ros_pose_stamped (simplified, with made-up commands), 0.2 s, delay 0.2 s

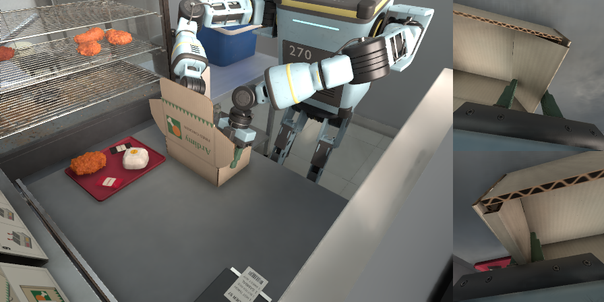R 591 -216 21, 37 -1 -93, 0 100 -1, 9. L 584 5 66, 33 -5 -94, 2 100 -4, 46. Base. Camera 1104 442 630, -60 -51 -61, -66 75 3
right_pose: {position: {x: 0.5914, y: -0.2156, z: 0.0211}, orientation: {x: -0.003, y: 0.982, z: -0.005, w: 0.187}}
right_gripper: {position: 0.0094}
left_pose: {position: {x: 0.5835, y: 0.0052, z: 0.0660}, orientation: {x: 0.006, y: 0.986, z: -0.022, w: 0.165}}
left_gripper: {position: 0.0457}
base: {forward: 0.0000, left: 0.0000, turn_left: 0.000}

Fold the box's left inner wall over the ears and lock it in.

right_pose: {position: {x: 0.5920, y: -0.2160, z: 0.0160}, orientation: {x: -0.005, y: 0.982, z: -0.007, w: 0.190}}
right_gripper: {position: 0.0084}
left_pose: {position: {x: 0.5899, y: 0.0050, z: 0.0472}, orientation: {x: 0.004, y: 0.982, z: 0.002, w: 0.191}}
left_gripper: {position: 0.0335}
base: {forward: 0.0000, left: -0.0001, turn_left: 0.000}
